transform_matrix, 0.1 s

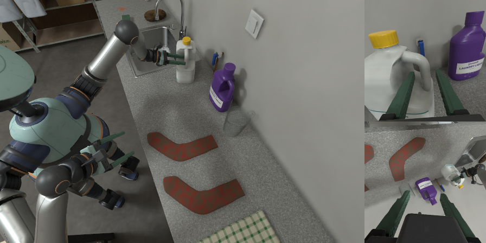R 369 38 323, 17 79 -59, -68 53 51, 64. L 329 663 185, 83 49 -25, 51 -86 0, 44. Camera 629 -122 881, -18 49 -85, 93 38 2
right matrix: -0.717 -0.676 0.168 0.369 -0.313 0.529 0.789 0.038 -0.622 0.513 -0.591 0.323; gripper: 0.064
left matrix: 0.220 0.511 0.831 0.329 0.127 -0.860 0.495 0.663 0.967 -0.004 -0.254 0.185; gripper: 0.044

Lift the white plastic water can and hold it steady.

right matrix: -0.717 -0.676 0.168 0.369 -0.313 0.528 0.789 0.038 -0.623 0.513 -0.591 0.323
left matrix: 0.221 0.512 0.830 0.355 0.128 -0.859 0.496 0.678 0.967 -0.003 -0.255 0.177; gripper: 0.034
